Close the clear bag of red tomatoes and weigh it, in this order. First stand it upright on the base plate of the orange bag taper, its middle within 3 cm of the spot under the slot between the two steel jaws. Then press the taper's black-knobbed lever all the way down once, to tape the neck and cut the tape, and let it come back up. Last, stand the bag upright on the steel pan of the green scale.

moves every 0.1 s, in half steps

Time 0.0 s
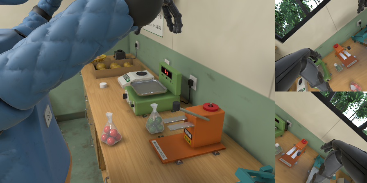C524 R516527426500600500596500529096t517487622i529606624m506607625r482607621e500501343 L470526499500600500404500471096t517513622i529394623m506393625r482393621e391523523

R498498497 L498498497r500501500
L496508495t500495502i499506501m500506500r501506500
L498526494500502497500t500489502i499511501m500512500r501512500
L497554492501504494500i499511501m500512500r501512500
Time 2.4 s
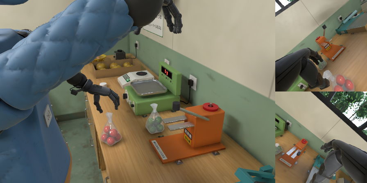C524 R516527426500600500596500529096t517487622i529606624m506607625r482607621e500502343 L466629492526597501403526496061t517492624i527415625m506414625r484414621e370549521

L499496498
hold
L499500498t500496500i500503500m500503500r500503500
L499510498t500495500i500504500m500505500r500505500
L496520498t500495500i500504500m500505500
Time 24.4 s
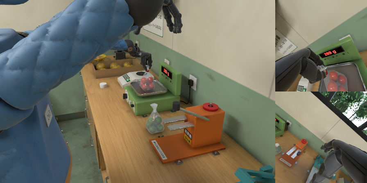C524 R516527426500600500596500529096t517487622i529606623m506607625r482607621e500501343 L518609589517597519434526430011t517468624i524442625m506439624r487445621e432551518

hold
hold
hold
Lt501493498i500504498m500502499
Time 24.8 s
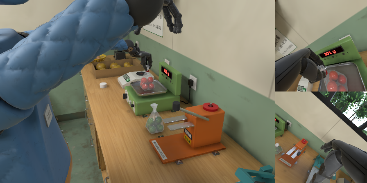C524 R517527426500600500596500529096t517487622i529606623m506607625r482607621e500501343 L518610589517597519434526430011t517468624i524443625m506439624r487445621e432551518

Lt500499500i500501500m500501500
L496494495t500501500i500499500m500499500r500499500
Lt500502500i500498500m500498500r500498500
L497492492t500502500i500498500m500497500r500497500
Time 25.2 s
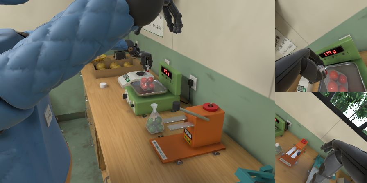C524 R517527426500600500596500529096t517487622i529606623m506607625r482607621e500501343 L518610589517597519434526430014t516470624i525441625m506437624r487444621e432551518

Lt500503500i500497500m500497500r500497500
L495492494t500507500i501490500m500492500r499491500
Lt500511500i501485500m500486500r499486500
L495492494t500515500i502482500m500480499r498483500
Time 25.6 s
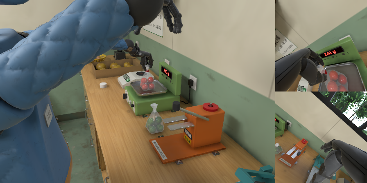C524 R516527426500600500596500529096t517487622i529606623m506607625r482607621e500501343 L518609589517597519434526430035t516478624i526429625m506425625r486433621e431550518

L495492494t500517500i502482500m500482500r498480500
L495490494t500512500m500491500r499484500
L496486495m500499501
L496472495e503484500
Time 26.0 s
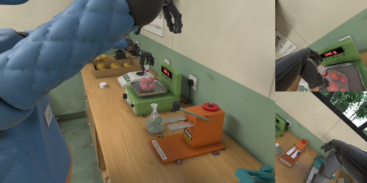C524 R517527426500600500596500529096t517487622i529606623m506607625r482607621e500501343 L517607589517597519434526430062t516492624i527414625m506413625r484414621e430550518

L494456492m500501500
L483436480
L471424467
L457428455
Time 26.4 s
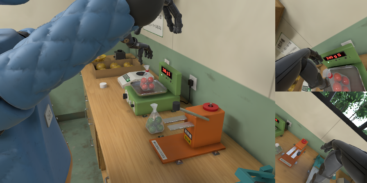C524 R517527426500600500596500529096t517487622i529606623m506607625r482607621e500501343 L513594584517596520434526430062t516493624i527414625m506414625r484414621e422541522

L451440447
L460458455
L475474469
L488486484
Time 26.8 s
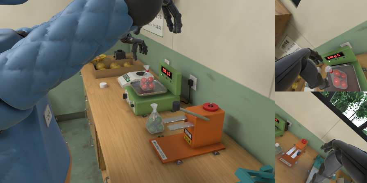C524 R516527426500600500596500529096t517487622i529606623m506607625r482607621e500501343 L506586577518596520434527430062t516493624i527414625m506414625r484414621e407538525

hold
hold
hold
R496496495 L498496494
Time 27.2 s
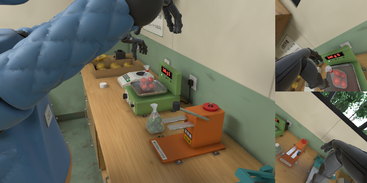C524 R517527426500600500596500529096t517487622i529606623m506607625r482607621e500501343 L506586577517597519434526430062t516493624i527414625m506414625r484414621e407538525

hold
hold
hold
hold
